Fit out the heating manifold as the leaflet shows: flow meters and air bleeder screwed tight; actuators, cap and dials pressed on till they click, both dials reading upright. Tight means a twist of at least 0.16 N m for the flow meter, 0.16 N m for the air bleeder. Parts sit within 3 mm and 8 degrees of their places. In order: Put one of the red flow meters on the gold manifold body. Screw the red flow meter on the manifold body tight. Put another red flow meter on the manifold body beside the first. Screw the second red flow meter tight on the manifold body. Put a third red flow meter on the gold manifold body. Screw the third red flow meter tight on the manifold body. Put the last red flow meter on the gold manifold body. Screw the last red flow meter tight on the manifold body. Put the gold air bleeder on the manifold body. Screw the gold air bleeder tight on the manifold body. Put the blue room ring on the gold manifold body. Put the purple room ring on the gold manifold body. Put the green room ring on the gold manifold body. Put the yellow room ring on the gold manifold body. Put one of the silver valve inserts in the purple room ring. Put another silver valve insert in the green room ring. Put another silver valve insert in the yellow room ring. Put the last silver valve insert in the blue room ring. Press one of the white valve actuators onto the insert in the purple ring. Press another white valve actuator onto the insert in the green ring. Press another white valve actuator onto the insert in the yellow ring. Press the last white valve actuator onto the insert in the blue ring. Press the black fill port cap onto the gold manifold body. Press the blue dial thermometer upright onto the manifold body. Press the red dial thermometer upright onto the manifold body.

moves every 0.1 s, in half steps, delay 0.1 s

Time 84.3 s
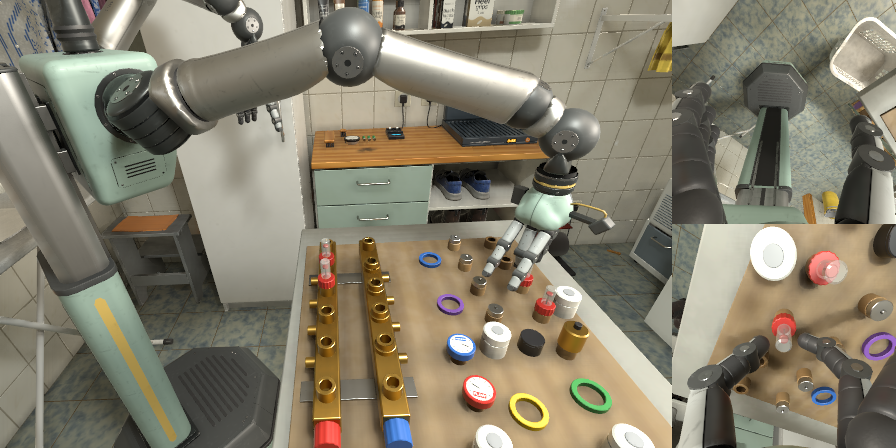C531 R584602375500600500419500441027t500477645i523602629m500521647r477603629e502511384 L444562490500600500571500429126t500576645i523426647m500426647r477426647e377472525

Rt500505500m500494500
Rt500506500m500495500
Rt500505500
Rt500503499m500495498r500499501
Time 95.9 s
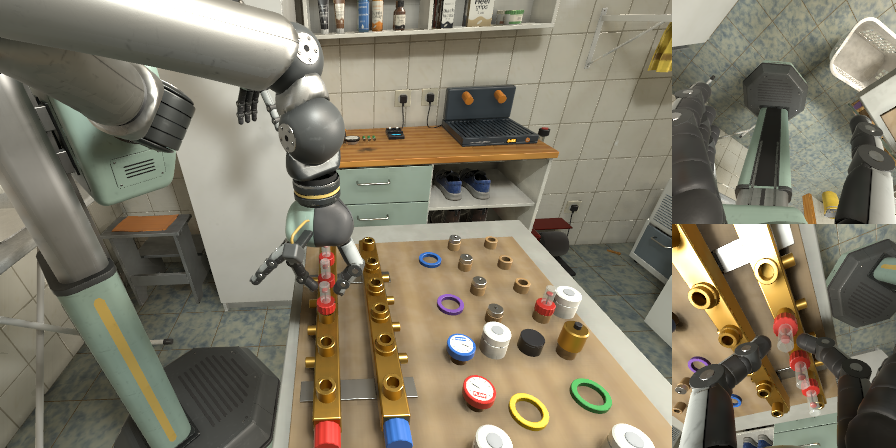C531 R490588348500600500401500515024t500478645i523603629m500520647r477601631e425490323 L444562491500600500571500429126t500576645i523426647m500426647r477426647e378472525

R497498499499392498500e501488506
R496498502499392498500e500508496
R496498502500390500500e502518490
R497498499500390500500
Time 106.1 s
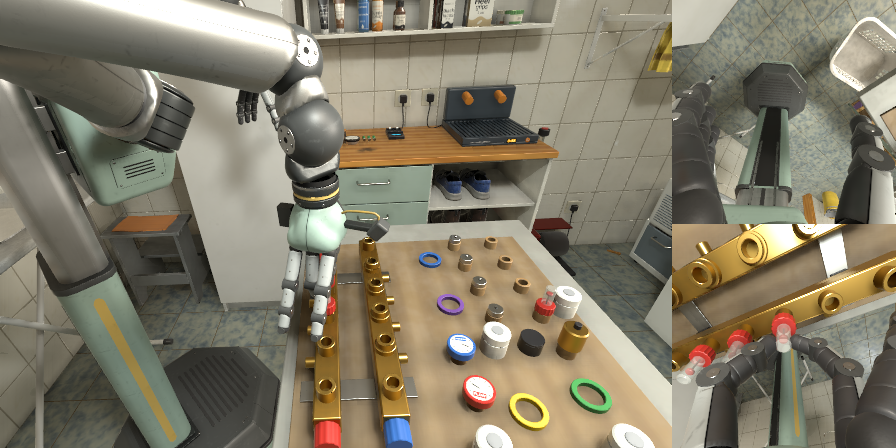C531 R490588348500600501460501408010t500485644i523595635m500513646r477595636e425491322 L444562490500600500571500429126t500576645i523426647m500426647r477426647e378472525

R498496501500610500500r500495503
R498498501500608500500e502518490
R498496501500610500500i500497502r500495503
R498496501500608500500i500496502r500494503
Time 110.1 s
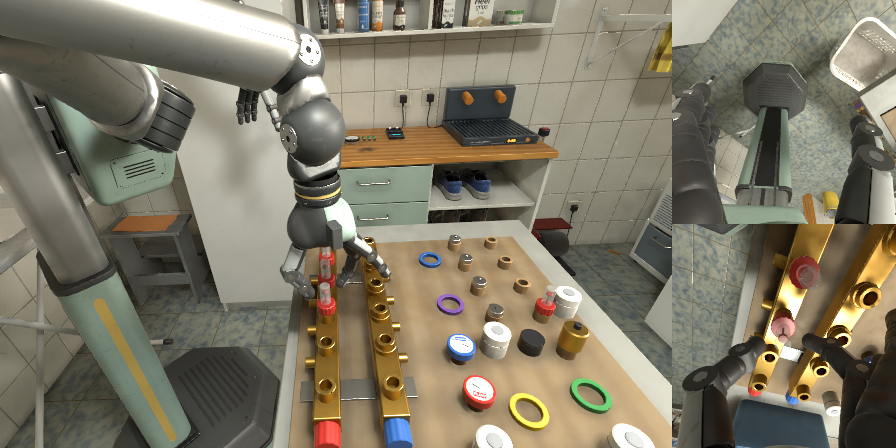C531 R490588348500600500586500550036t500472645i523595635m500526647r477594635e425489323 L444562490500600500571500429126t500576645i523426647m500426647r477426647e378472525

R496498500500388500500m500501500r500506496e500516489
R498498501499390498500r500504497
R497498499499392498500
R496498500500392500500i500501499r500501499
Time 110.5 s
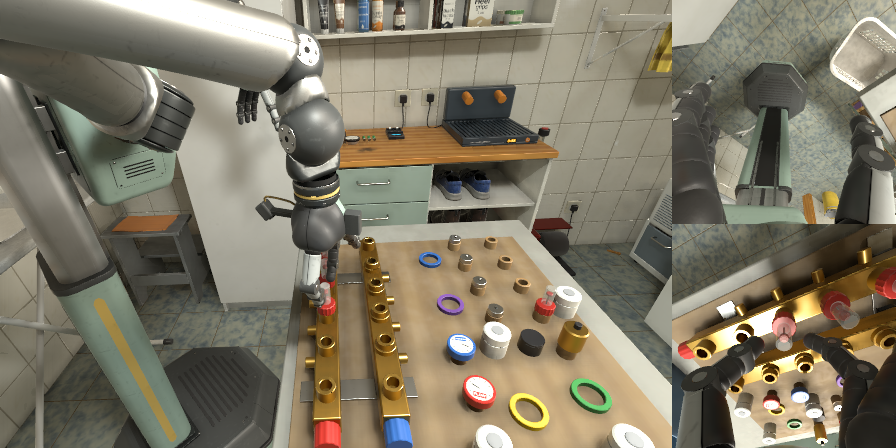C531 R490588348500600500521500598037t500471645i523602630m500527647r477602630e425490323 L444562490500600500571500429126t500576645i523426647m500426647r477426647e378472525

R496498502500390500500e503506497
R498498501500390500500e503520488
R497498499500390500500
R497498499499392498500
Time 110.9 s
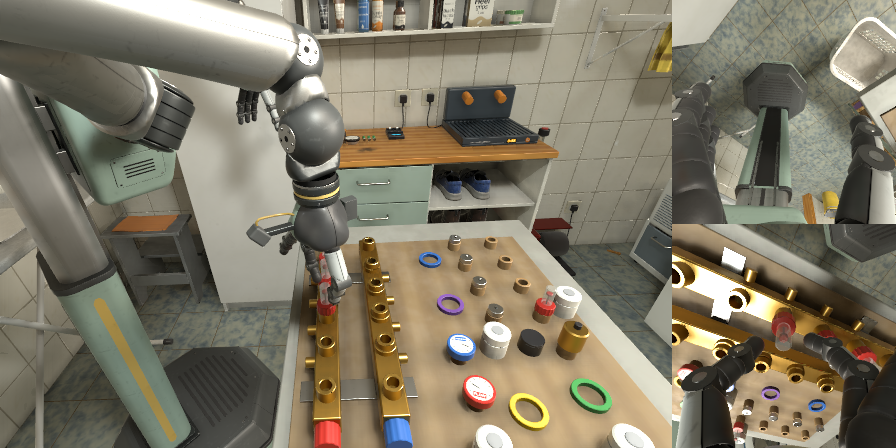C531 R490588348500600500442500581037t500471645i523603629m500527647r477603629e425490322 L444562490500600500571500429126t500576645i523426647m500426647r477426647e378472525

R496498502499392498500e501490508
R496498502498390501500e506514493
R497500499500392500500
R499510498500392500500e505504496
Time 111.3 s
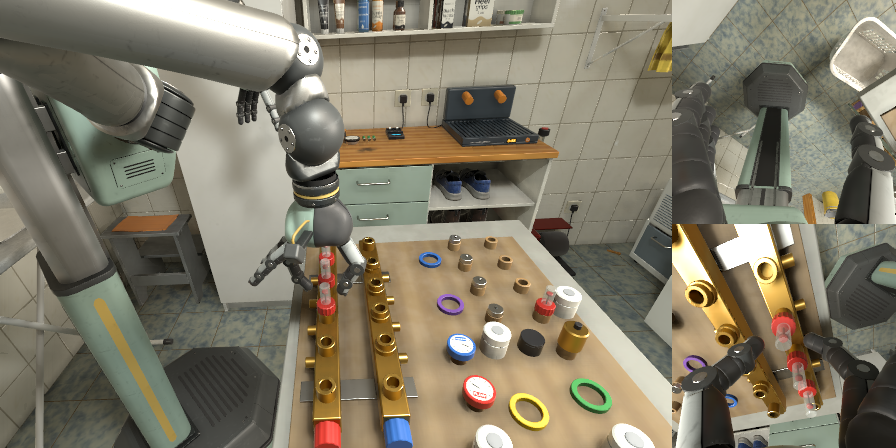C531 R490588348500600500401500512037t500471645i523603629m500527647r477603629e425490323 L444562491500600500571500429126t500576645i523426647m500426647r477426647e378472525

R497520499499392498500
R496524502499388498500
R496524500499390498500
R496524500500388500500
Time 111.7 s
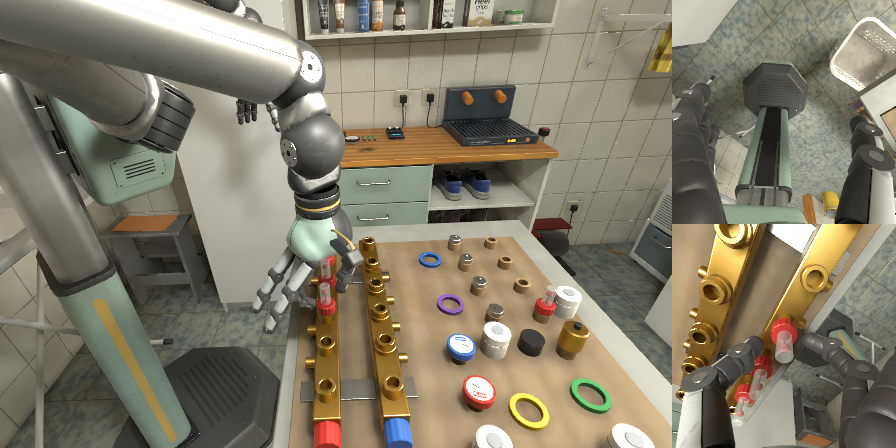C531 R490593348500600500424500435037t500471645i523603629m500527647r477603629e426490323 L444562490500600500571500429126t500576645i523426647m500426647r477426647e378472525

R497522499500398500500e516500502
R497514499499438498500
R498504501499478498500
hold
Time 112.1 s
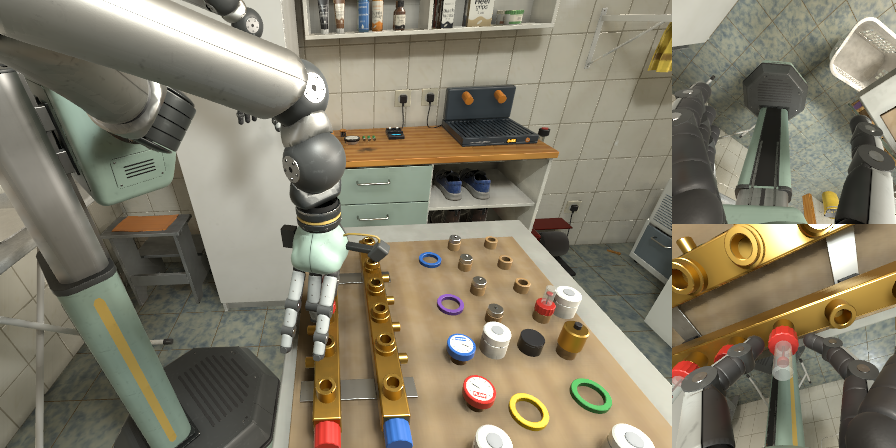C531 R490597348500600500472500404037t500471645i523603629m500527647r477603629e429489324 L444562490500600500571500429126t500576645i523426647m500426647r477426647e378472525

R496496502500500500500
Rt500501500m500498500
R497498499500502500500t500505500m500494500
Rt500508500
R496498502500504500500t500504500m500494500
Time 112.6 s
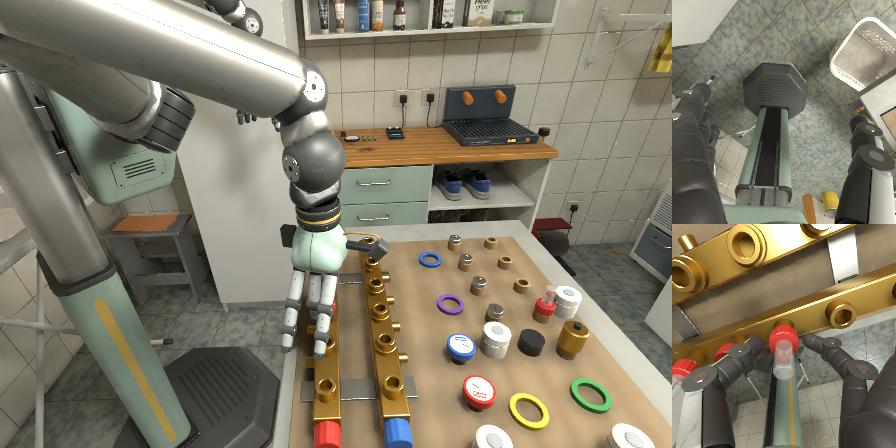C531 R490597348500600500472500404035t500473645i523603629m500525647r477603629e429489324 L444562490500600500571500429126t500576645i523426647m500426647r477426647e378472525

R496498502500506500500t500504500m500494500
R496498500500508500500t500504499i500499501m500492498r500499501
R496498500500518500500t500514495i500495504m500478491r500495504
R496498502500552500500t500523490i500494505m500466482r500494505
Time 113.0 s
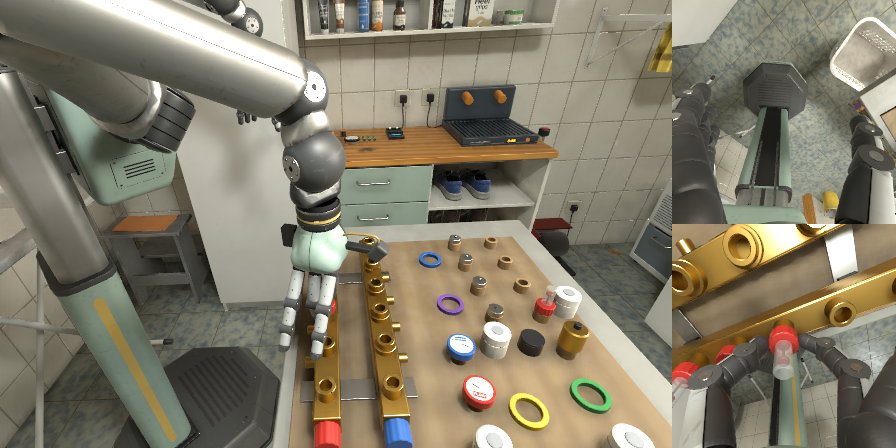C531 R490597348500600500468500405026t500477645i523602629m500520647r477603629e429489324 L444562490500600500571500429126t500576645i523426647m500426647r477426647e378472525

R498498501502588499500t500525489i500494505m500464480r500494505
R498496501502604499500t500525489i500494505m500463480r500494505
R498496501500606500500i500494505m500463479r500494505e500520489
R498496501500608500500i500493505r500493505
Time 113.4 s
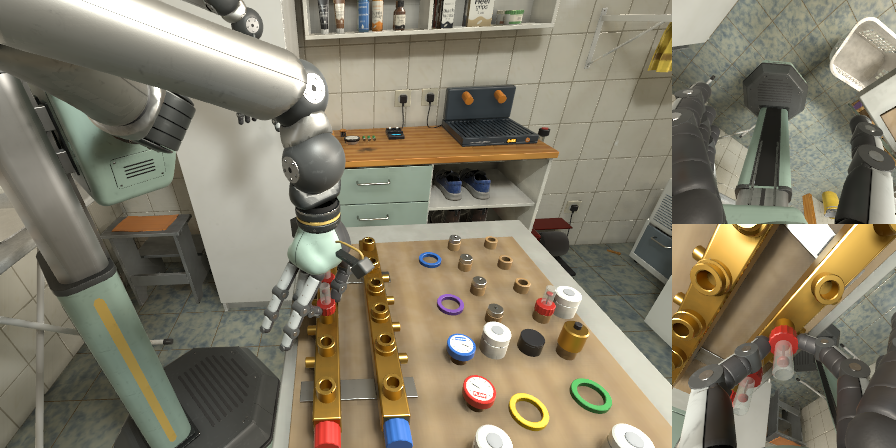C531 R490597348500600501423500437022t500479644i523596635m500519646r477596635e428491322 L444562490500600500571500429126t500576645i523426647m500426647r477426647e378472525

R498496501500608500500i500493504r500494504
R498496501500610500500i500494504
R498496501500608500500i500493504r500496502
R498496501500608500500i500493504r500496502e500518489
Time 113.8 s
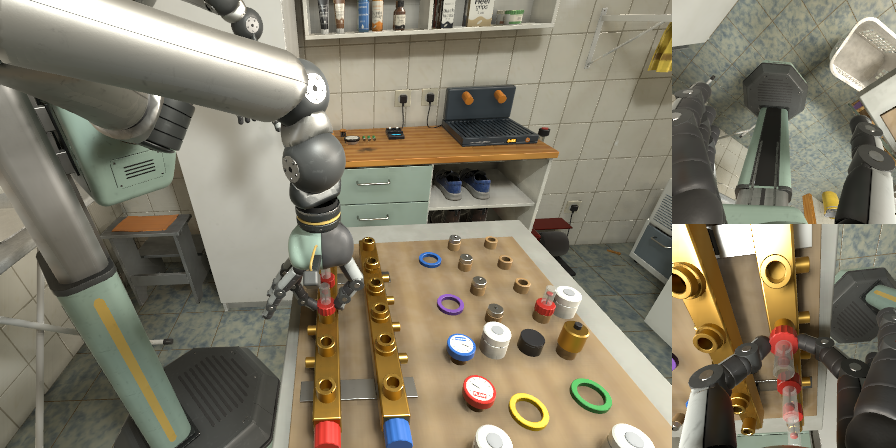C531 R490597348500600500401500512022t500479644i523588640m500519646r477589640e428494321 L444562490500600500571500429126t500576645i523426647m500426647r477426647e378472525

R497496499500600500500i500496502r500496502
R497496499499564498500i500497501r500495502
R498496501499524498500
R498496501500506500500i500497501r500495502
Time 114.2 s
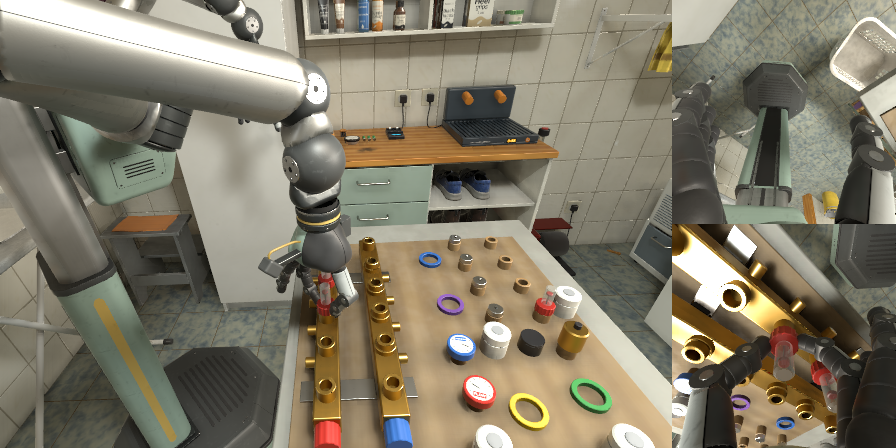C531 R490597348500600500429500570022t500479644i523582644m500519646r477584643e428497319 L444562490500600500571500429126t500576645i523426647m500426647r477426647e378472525

hold
Rt500519492m500471486
Rt500506498i500501500m500489497r500501500
Rt500499500m500500501r500502499
Rm500501500
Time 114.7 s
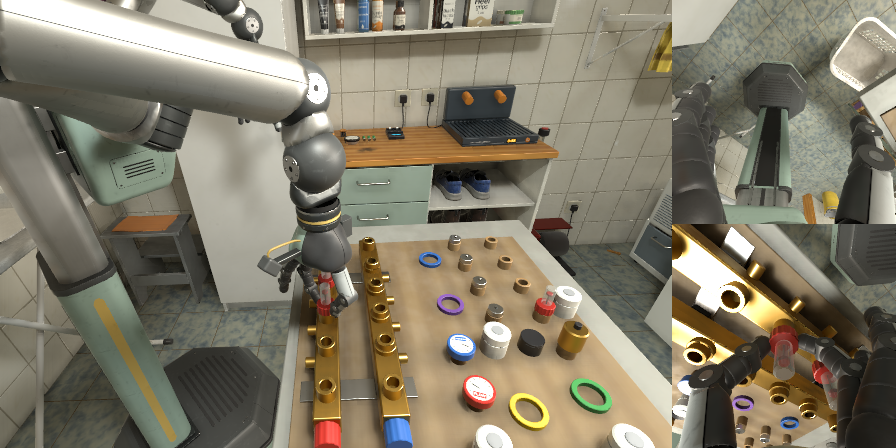C531 R490597348500600500430500571024t500478644i523580644m500520647r477580644e428497319 L444562490500600500571500429126t500576645i523426647m500426647r477426647e378472525

Rt500499500
Rm500500499
Rt500497500m500502499
Rt500494500i500507496m500506499r500507496
Rt500494500i500513492r500514492
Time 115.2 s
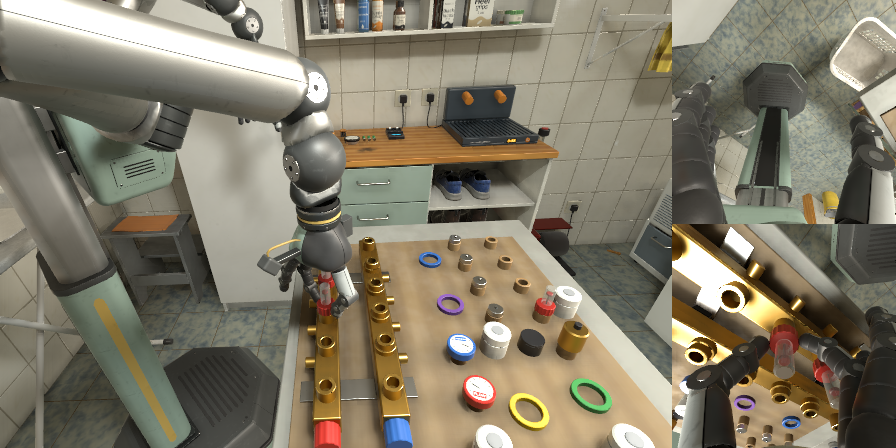C531 R490597348500600500431500572029t500476644i523581644m500523646r477581643e428497319 L444562490500600500571500429126t500576645i523426647m500426647r477426647e378472525

Rt500497500i500516489m500504500r500516490
Ri500513491r500513491
Ri500510493r500509493
R496496500i500506495
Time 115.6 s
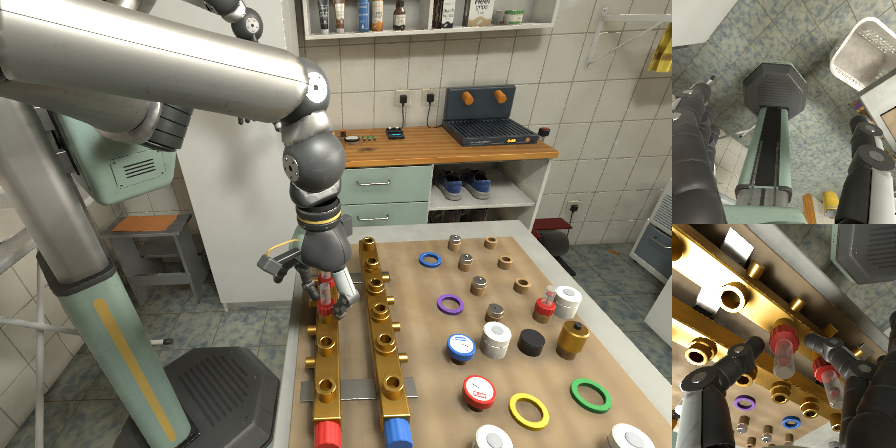C531 R490597348500600500431500572038t500472644i523597633m500527646r477598633e428497319 L444562490500600500571500429126t500576645i523426647m500426647r477426647e378472525

R496488500i500503497
R498480501i500502498
R498468501r500501499
R501456502
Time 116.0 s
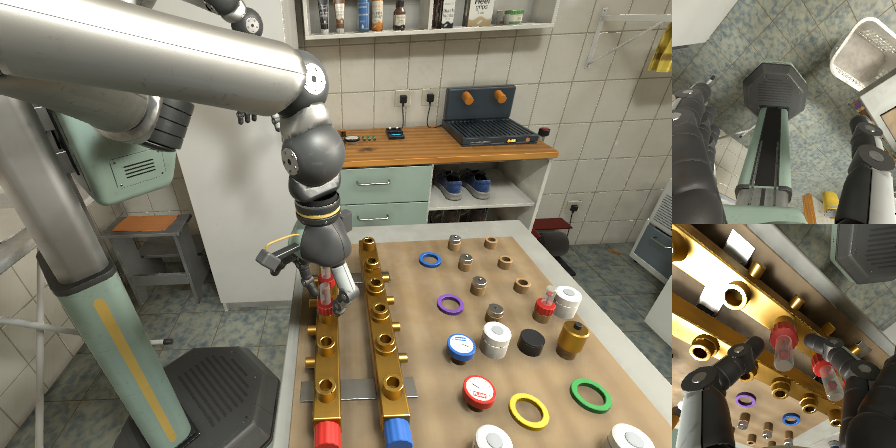C531 R490594348500600500431500572038t500472644i523602629m500527646r477602630e427496320 L444562490500600500571500429126t500576645i523426647m500426647r477426647e378472525

R523446512
R550442524e544472522
R576450535e572464534
R588460542500502500500e586472537
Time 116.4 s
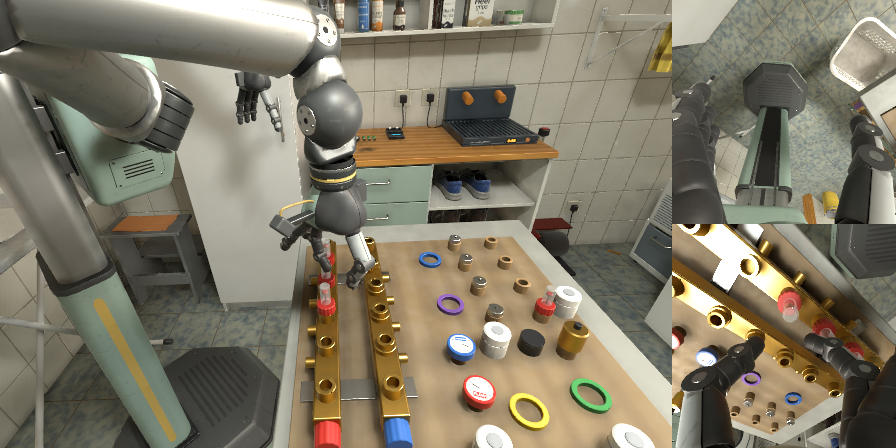C531 R498583352500600500431500572038t500472644i523603629m500527646r477602629e430492322 L444562490500600500571500429126t500576645i523426647m500426647r477426647e378472525

R588472542e586472543
R581484537e579482542
R560500528e562500528
R537512519
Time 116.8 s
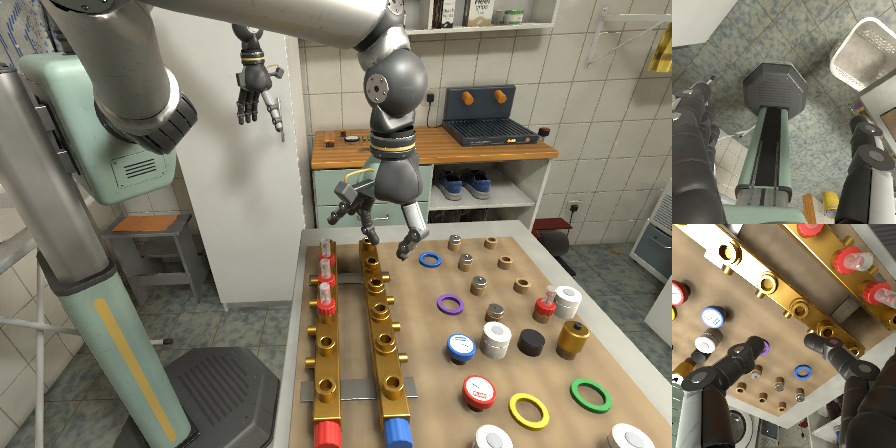C531 R517578360499600499432500573038t500472644i523603629m500527646r477602629e449486332 L444562491500600500571500429126t500576645i523426647m500426647r477426647e378472525

R514510507
hold
R496498500
hold
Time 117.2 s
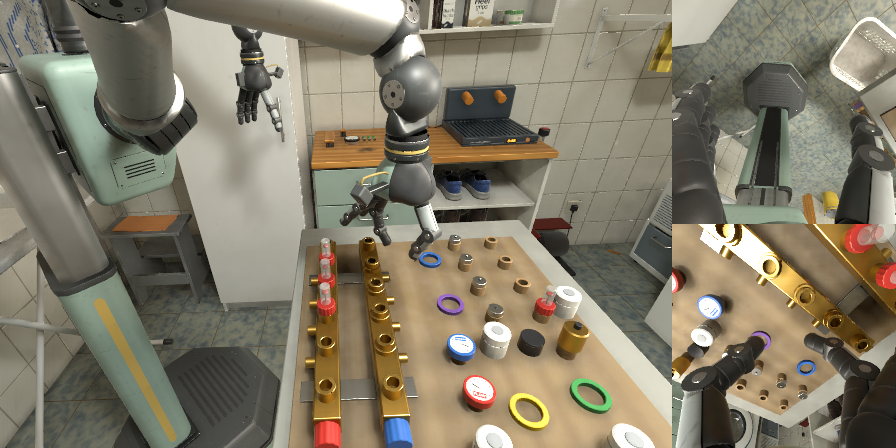C531 R520580362500600500432500573038t500472644i523603629m500527646r477602629e454487333 L444562490500600500571500429126t500576645i523426647m500426647r477426647e378472525

R498498501 B499499500
B493494500
B483484500
B472474500
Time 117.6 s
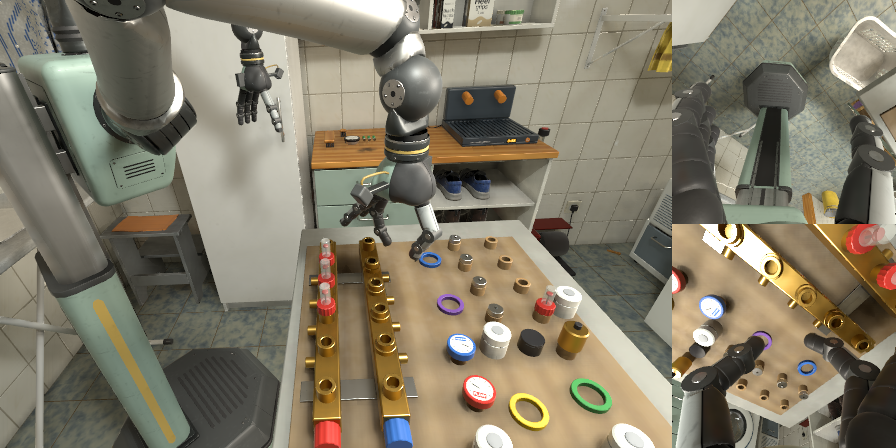C531 R521580360500600499431501573038t500472644i523603629m500527646r477602629e454487332 L444563489500600499571500429126t500576645i523426647m500426647r477426647e378472524

B464466500
B461463500
B462464501
B469471501
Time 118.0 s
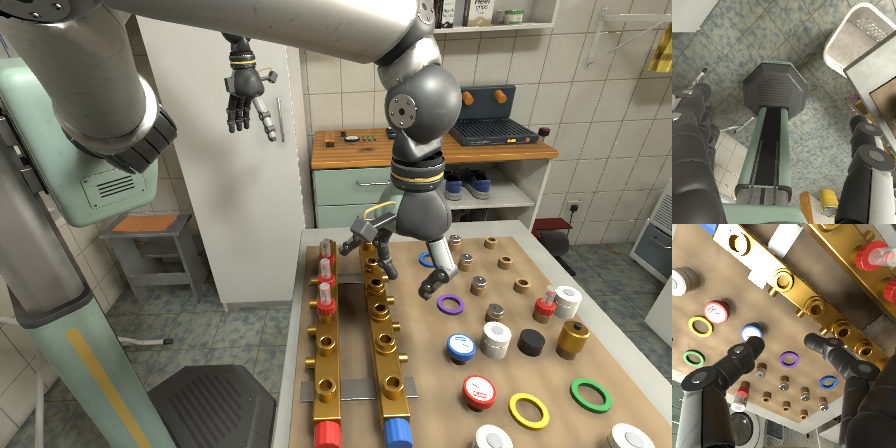C531 R520580334500600500431500573038t500472644i523603629m500527646r477602629e454487307 L443562462500600501571501429126t500576645i523426647m500426647r477426647e377472498

B479480500
B492492500
hold
hold
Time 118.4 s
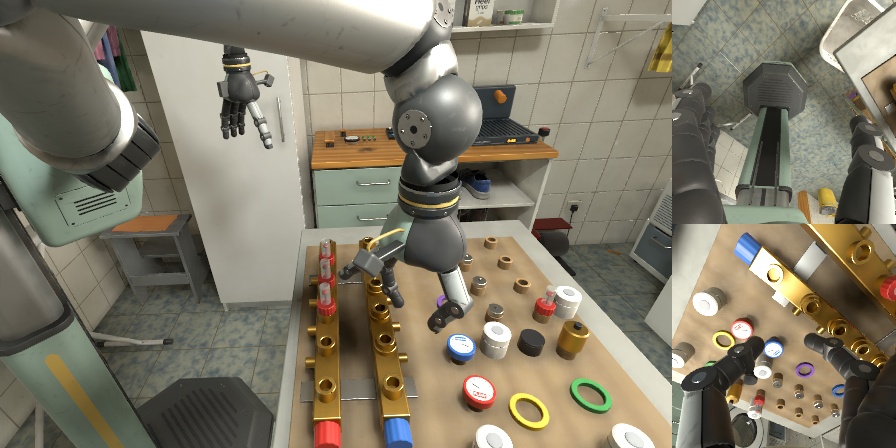C531 R520580328500600500431500573038t500472644i523603629m500527646r477602629e454487299 L443562456500600500571500429126t500576645i523426647m500426647r477426647e376472491

hold
hold
hold
hold
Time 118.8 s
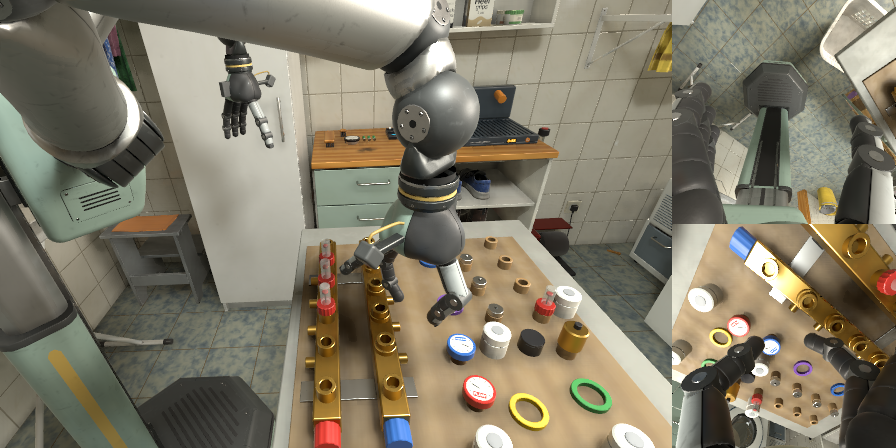C531 R520580328500600500431500573038t500472644i523603629m500527646r477602629e454487300 L443562457500600500571500429126t500576645i523426647m500426647r477426647e377472491

hold
hold
hold
R517500508500492500500m500499500
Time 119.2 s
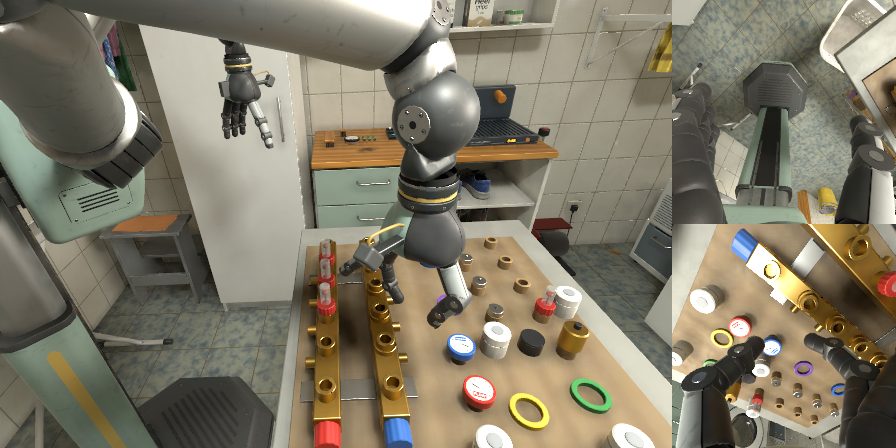C531 R520580328500600499431500573038t500472644i523603629m500527646r477602629e454487299 L443562457500600500571500429126t500576645i523426647m500426647r477426647e377472491

R540502518500480500500t500504500m500496500e542492532
R565504529500464500500e560484553
R580504540500450500500t500504500m500496500e573494562
R585508542499442498500t500505499i500499501m500492498r500499501e575506563
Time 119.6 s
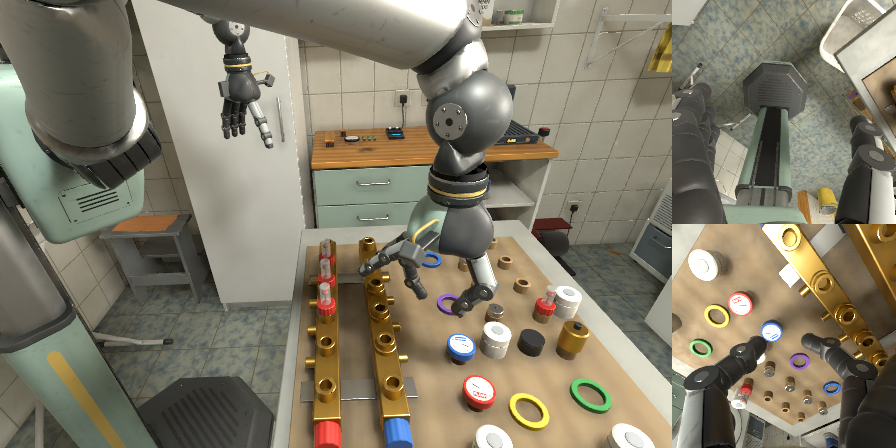C531 R531581333499600499418500557032t500474644i523603629m500524646r477602629e462486306 L443562456500600500571500429126t500576645i523426647m500426647r477426647e377472491

R585510542501440497500t500500501i500500501m500500501r500501500e573508569
R584510538501442497500t500503499m500495499r500500501
R584510538501440497500t500511497i500495504m500485495r500496504
R585510540501438497500t500500501i500499500m500501500r500499500
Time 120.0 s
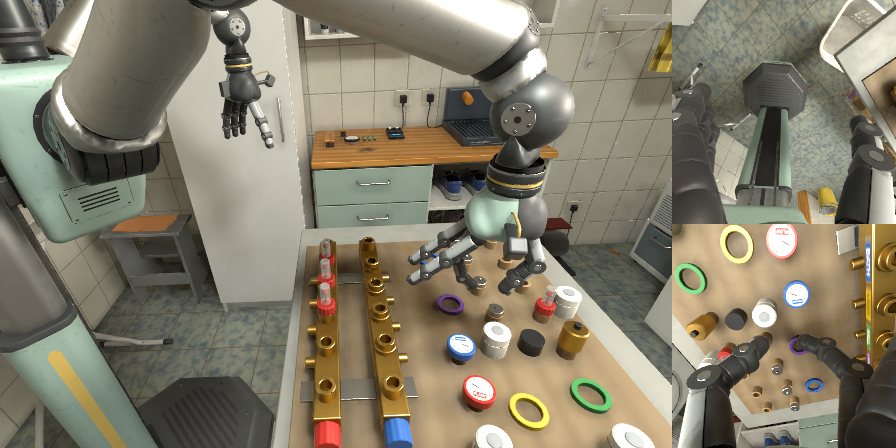C531 R550584342500600500401500516024t500477644i523602630m500519646r477602630e478487321 L443562456500600500571500429126t500576645i523426647m500426647r477426647e377472491

R587512541499438498500t500497501i500503497m500506502r500501499
R587516541499438498500i500502498
R582518539501436497500i500502498
R574520536501438497500i500502498
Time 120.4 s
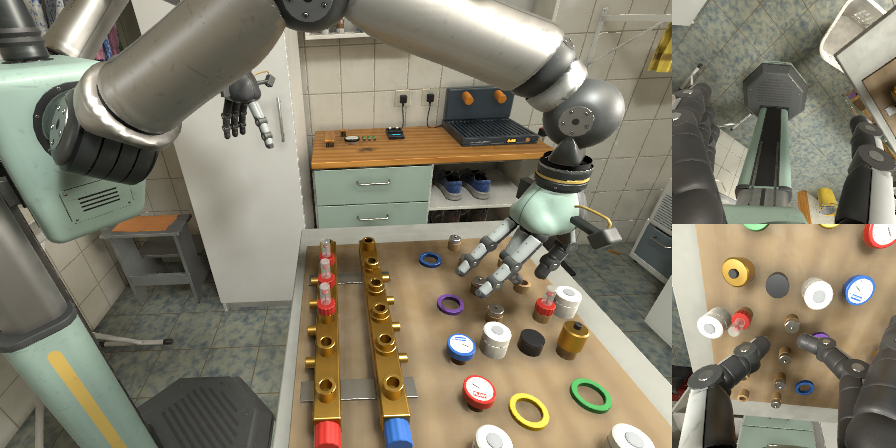C531 R570588351499600500405499469026t500477645i523597634m500521646r477602629e491491343 L443562457500600500571500429126t500576645i523426647m500426647r477426647e377472491

R565522529501442497500i500503498
R546522521501458497500
R528520514501476497500i500504497
R511510506501490497500i500505496
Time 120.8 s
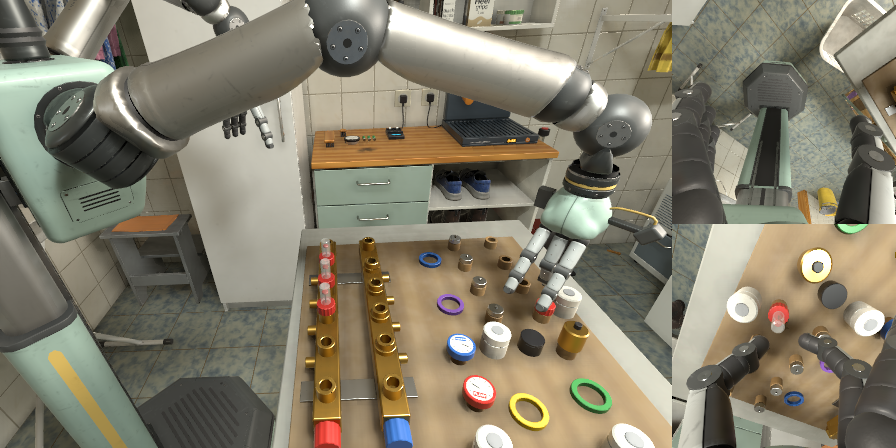C531 R583594357499600500423499437028t500476645i523599633m500522647r477602629e500504357 L444562457500600500571500429126t500576645i523426647m500426647r477426647e377472491

hold
hold
hold
R496510500
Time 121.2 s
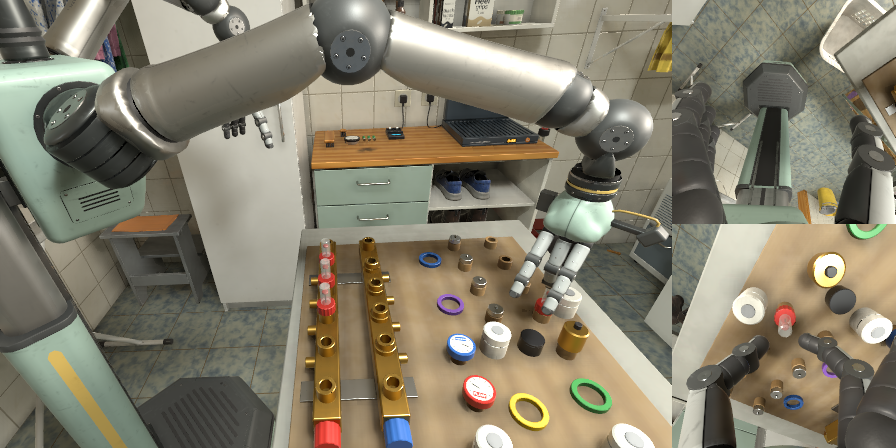C531 R584595357500600500424500435028t500476645i523602629m500522647r477602629e501506358 L443562456500600500571500429126t500576645i523426647m500426647r477426647e376472491

R496522500
R497524499
R497520499
R496514500
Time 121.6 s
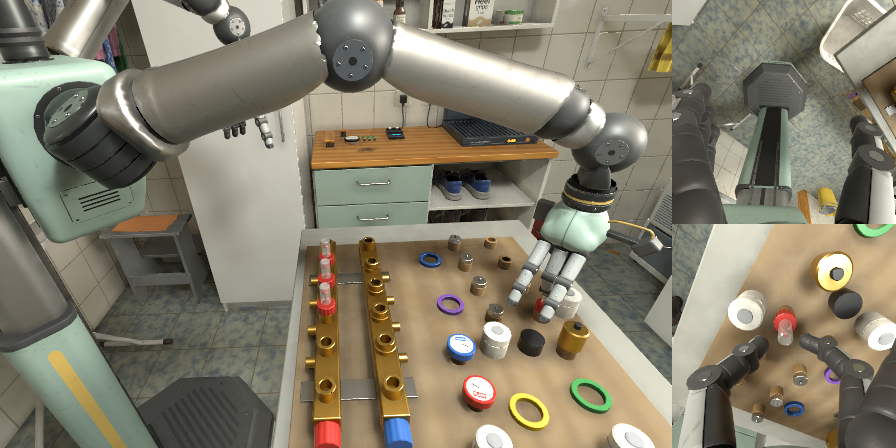C531 R584600357500600500424500435028t500476645i523603629m500522647r477602629e501508358 L443562457500600500571500429126t500576645i523426647m500426647r477426647e377472491

R494510501
hold
hold
hold
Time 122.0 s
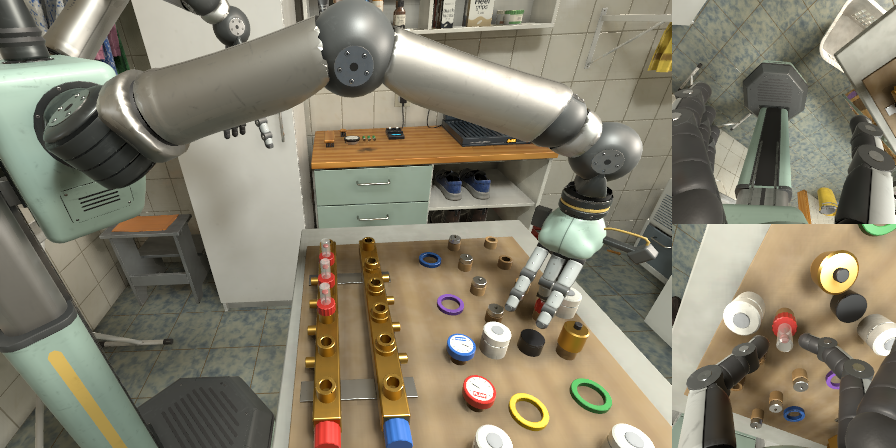C531 R584602357500600500424500435028t500476645i523603629m500522647r477602629e502509358 L443562457500600500571500429126t500576645i523426647m500426647r477426647e377472491

Rt500503500m500497500
Rt500506500m500495500
Rt500504500
Rt500504500m500495500
Rt500504500m500495500
Rt500504500
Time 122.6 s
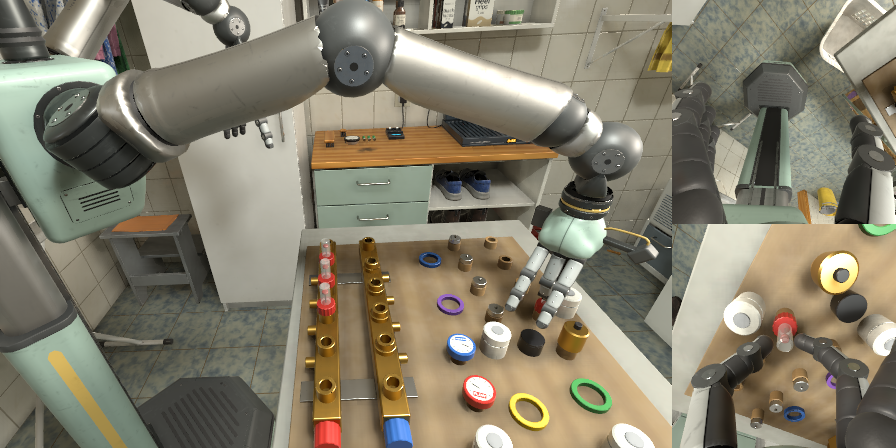C531 R584602357500600500424500435018t500481645i523603629m500517647r477602629e502509358 L443562457500600500571500429126t500576645i523426647m500426647r477426647e377472491

Rt500500501m500499500
Rt500505498i500498502m500491496r500498502
Rt500510496i500495504m500483493r500494505
Rt500514494i500494505m500479490
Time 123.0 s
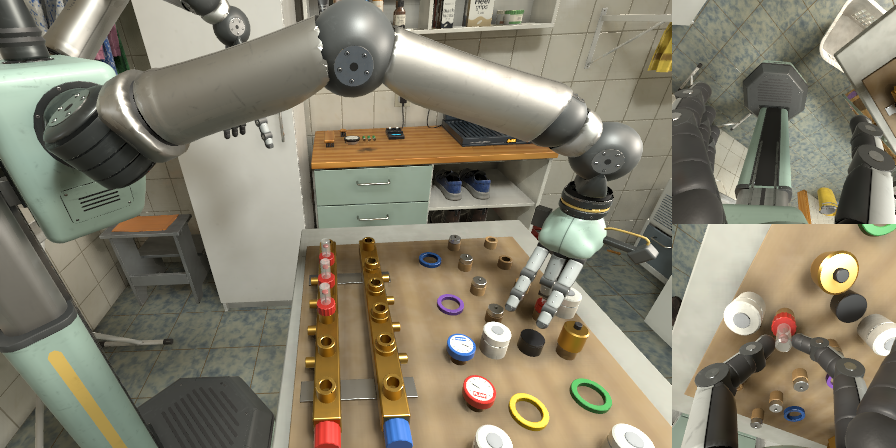C531 R584602357500600500424500435013t500483645i523603629m500514646r477602629e502509358 L443562456500600500571500429126t500576645i523426647m500426647r477426647e377472491

R496494500i500494505r500494505
R496488500t500514494i500494505m500480491r500494505
R496478500i500494505r500493505
R496468500i500493505r500493505
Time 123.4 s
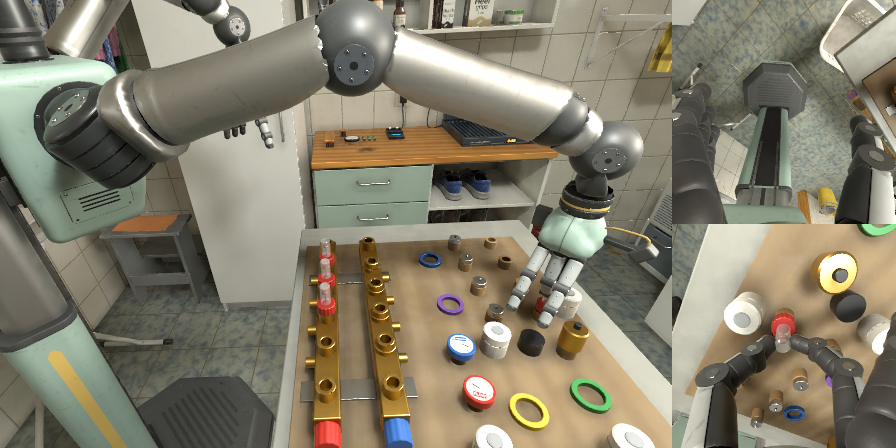C531 R584601357500600500424500435010t500484644i523596635m500512646r477595635e502509358 L443562456500600500571500429126t500576645i523426647m500426647r477426647e377472491

R481464495499488498500
R452460490499468498500r500495503
R425462482500454500500i500498501r500497502
R408466479500452500500i500497501r500497501
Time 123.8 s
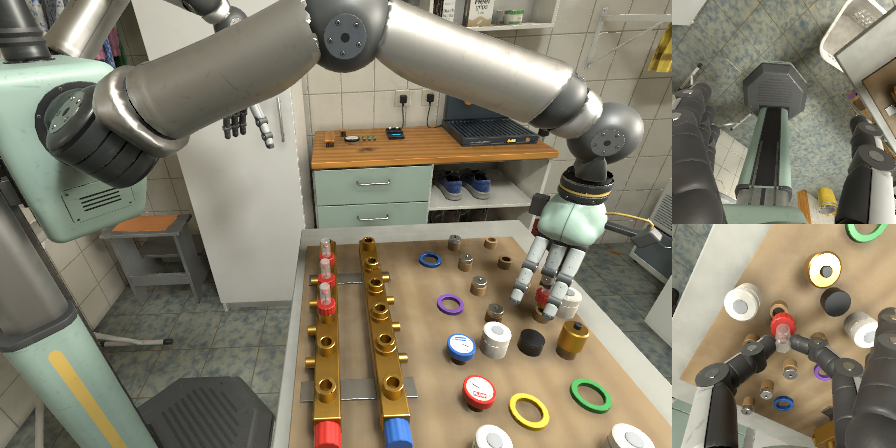C531 R580595356500600500432500427010t500484644i523589640m500512646r477588640e498499355 L444562457500600500571500429126t500576645i523426647m500426647r477426647e377472491

R400472476498452501500
R400476476498454501500i500496502r500498501
R403478477499456503500i500494503r500495502e443446455
R402478475499456503500e443460439
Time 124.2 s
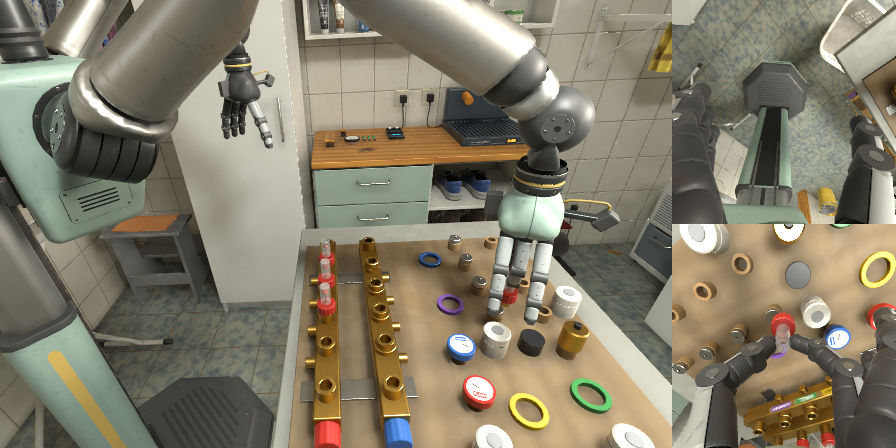C531 R560589351501600500462500407010t500484644i523585641m500512646r477585642e485481345 L443562456500600500571500429126t500576645i523426647m500426647r477426647e377472491

R402480475501456502500i500495502r500496502e441472428
R400480476501458502500i500496502r500497502e439482424
R399482474498458501500e438492422
R399482474498458501500e435500421
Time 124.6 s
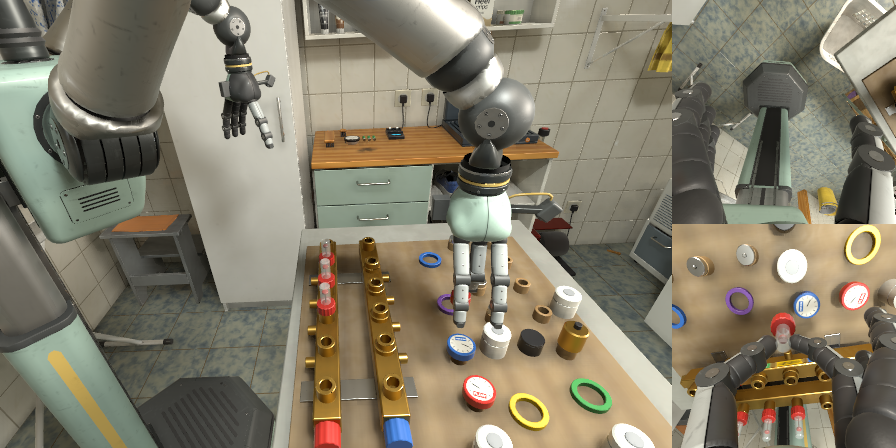C531 R539585345500600501494501400010t500484644i523579644m500512646r477580644e471474329 L443562456500600500571500429126t500576645i523426647m500426647r477426647e377472491

R401484477499458503500e437508425
R401486477499458503500e433516425
R402488475498456501500e432524427
R402488475498456501500e431532430
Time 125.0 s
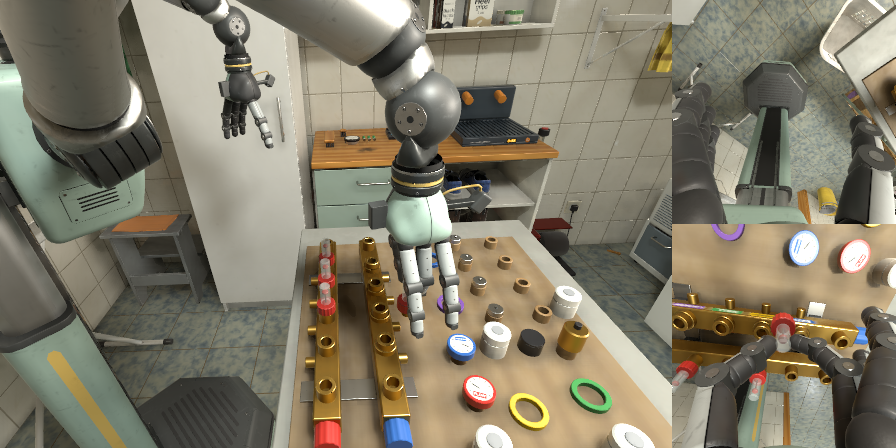C531 R515581339501600500530500405010t500484644i523578645m500512646r477578645e450476307 L443562457500600500571500429126t500576645i523426647m500426647r477426647e377472491

R403492477499456503500e430538434
R412496477499458503500e437540444
R427502481498464501500e448540455
R449508487500478500500e468530470
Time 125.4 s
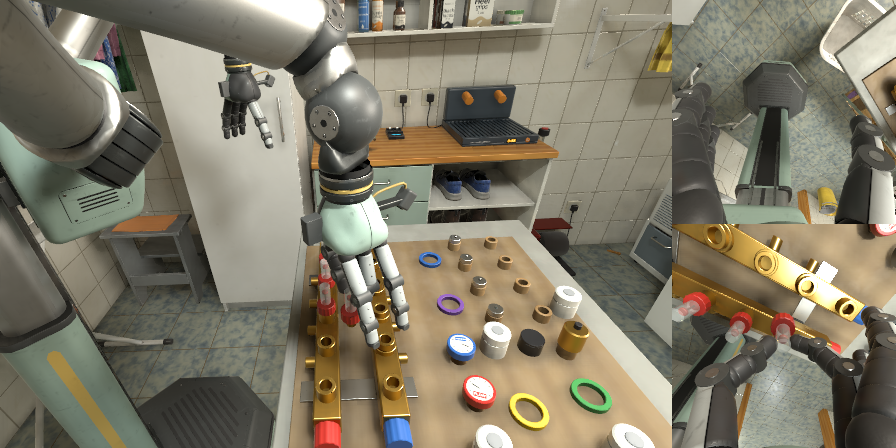C531 R497580335500600500556500417010t500484644i523578645m500512646r477578645e438483296 L443562456500600500571500429126t500576645i523426647m500426647r477426647e377472491

R468508492501488502500e481514486
Re497502497
hold
R498498501
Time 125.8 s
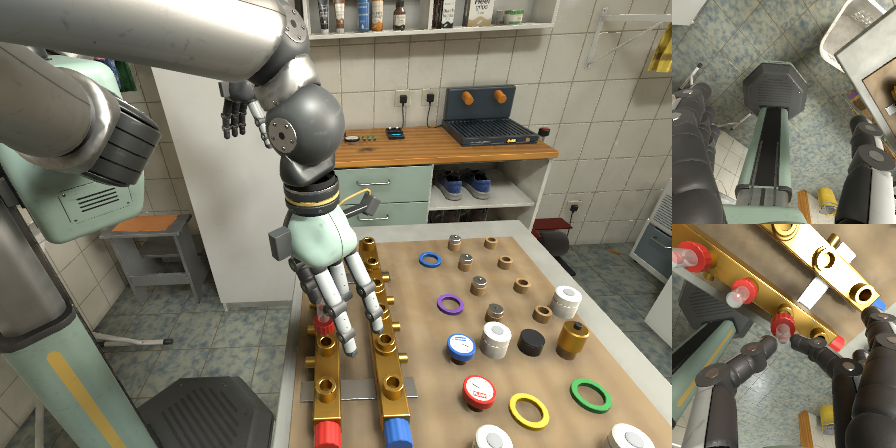C531 R490582333500600500566500424010t500484644i523578645m500512646r477578645e432487292 L443562456500600500571500429126t500576645i523426647m500426647r477426647e377472491

hold
R497500499500498500500
R497504497500494500500
R497508497500492500500
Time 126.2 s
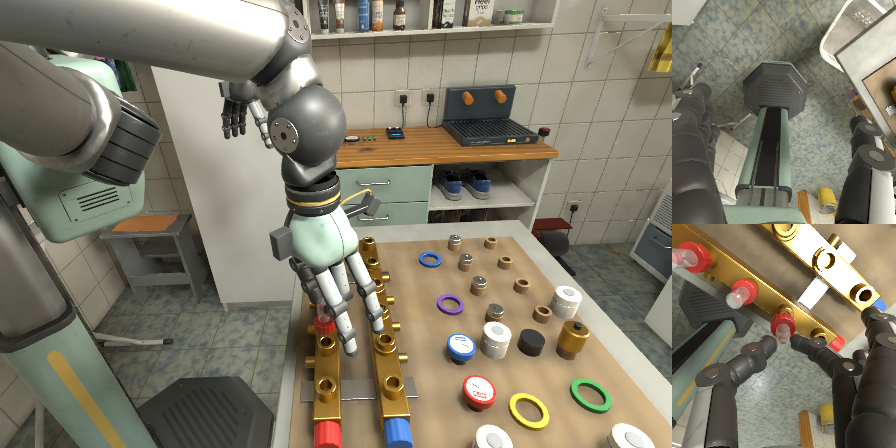C531 R490582333500600500566500425010t500484644i523578645m500512646r477578645e432487292 L443562456500600500571500429126t500576645i523426647m500426647r477426647e377472491

R498508496500492500500
R498508496499494498500
R497508499
R496508500
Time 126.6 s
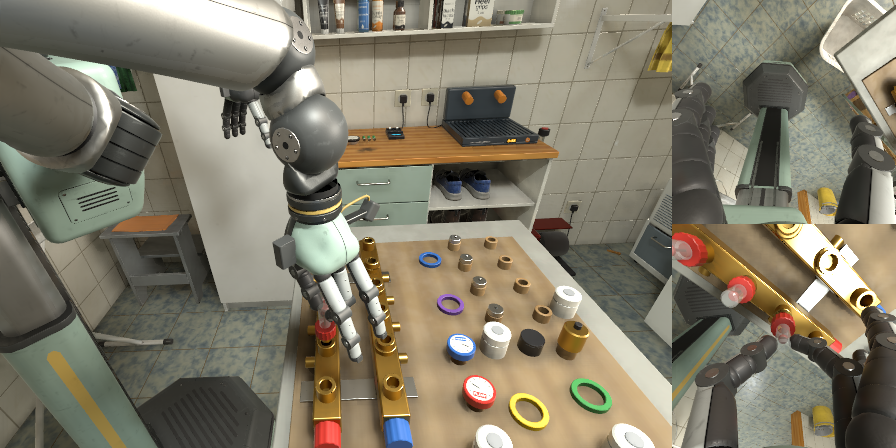C531 R490585332500600500570500429010t500484644i523578645m500512646r477578645e433487292 L443562456500600500571500429126t500576645i523426647m500426647r477426647e377472491

R496508500
R498506501500500500500
R498506501
R498508501
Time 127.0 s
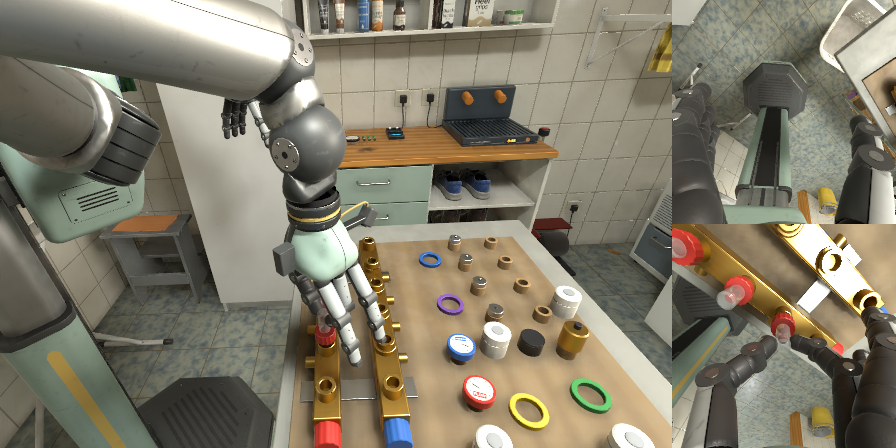C531 R490587332500600500570500429010t500484644i523578645m500512646r477578645e434488291 L443562456500600500571500429126t500576645i523426647m500426647r477426647e377472491

R496508502
R497498499
hold
hold
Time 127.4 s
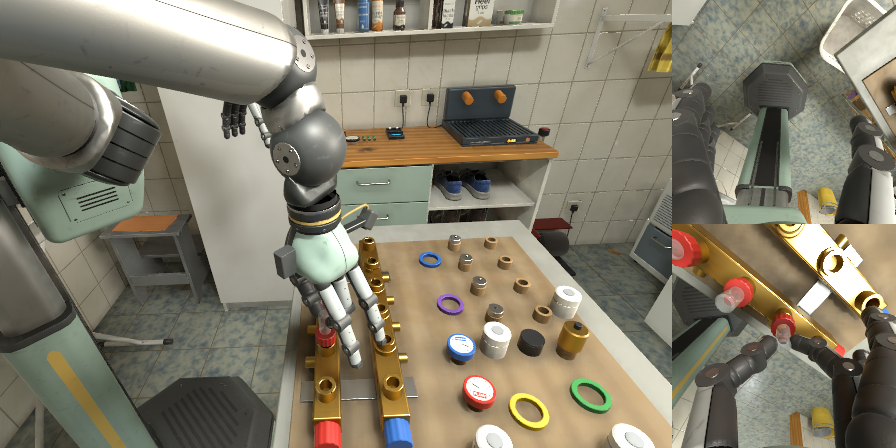C531 R490588332500600500570500429010t500484644i523578645m500512646r477578645e434488291 L443562457500600500571500429126t500576645i523426647m500426647r477426647e377472491

hold
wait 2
R497500499500502500500
R497500499500504500500
R497500499500510500500
